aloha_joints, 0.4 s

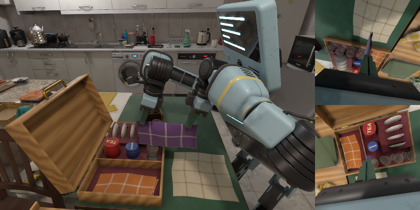R joints 151 34 -88 101 96 -105 -82, 529 -177 1031, 27 -17 -95, -53 -85 0, 2. L joints 147 5 -74 104 -80 95 -110, 390 -77 1029, 25 -17 -95, 54 84 -1, 2. Torso joints 288. Base. Camera 734 342 1386, -41 -79 -46, -89 46 -1
[2.563, 0.093, -1.292, 1.822, -1.394, 1.651, -1.921, 0.02, 2.631, 0.593, -1.536, 1.761, 1.683, -1.830, -1.434, 0.02, 0.288, 0.000, 0.000, 0.000]

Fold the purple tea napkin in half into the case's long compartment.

[2.554, 0.093, -1.300, 1.797, -1.406, 1.649, -1.949, 0.00, 2.622, 0.580, -1.539, 1.720, 1.666, -1.826, -1.464, 0.00, 0.288, 0.000, 0.000, 0.000]
